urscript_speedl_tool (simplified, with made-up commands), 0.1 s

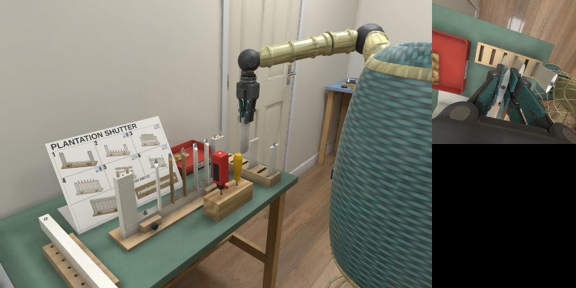R 129 375 1174, 1 100 1, 74 0 -67, 11. Base. Camera 623, 0 39 92, 100 0 0

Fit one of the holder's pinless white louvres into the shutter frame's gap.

speedl(in_tool([0.006, -0.005, -0.249, 0.00, 0.00, 0.00]), a=5)
rq_move(255)
set_base([0.000, 0.000, 0.00])
